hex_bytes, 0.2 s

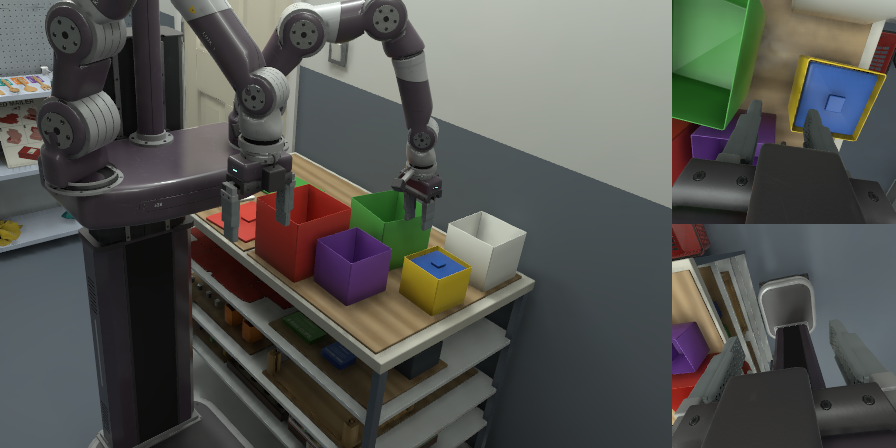R -85 481 900, 0 100 0, -74 0 -67, 94. L 259 652 1310, 11 99 8, 62 -1 -79, 47. Base. Camera 1619, 4 46 89, 100 -9 0

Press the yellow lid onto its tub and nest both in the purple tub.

8008008008008008000008045B07F18167D77D87FA800800800
